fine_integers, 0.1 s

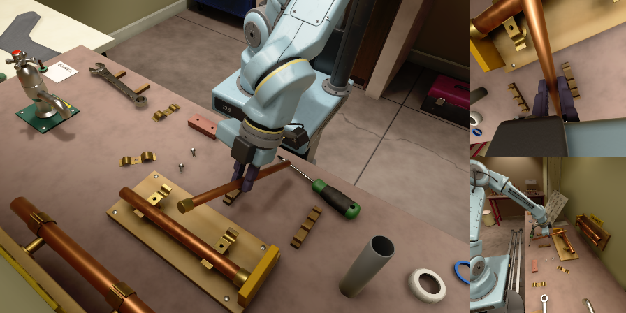R 493 223 85, 34 0 -94, -19 -98 -7, 14. Camera 783 394 530, -55 -37 -75, -59 81 3
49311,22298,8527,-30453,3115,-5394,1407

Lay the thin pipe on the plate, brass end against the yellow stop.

49927,21814,8626,-30848,712,-5509,735
